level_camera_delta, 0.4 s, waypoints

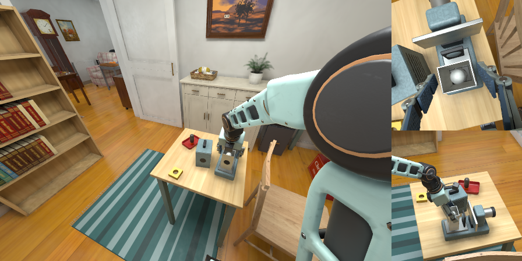R 171 485 475, 15 92 36, 92 0 -39, 79. Camera 644, 0 59 81, 100 0 0

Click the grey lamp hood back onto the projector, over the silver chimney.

R493453505500498500500
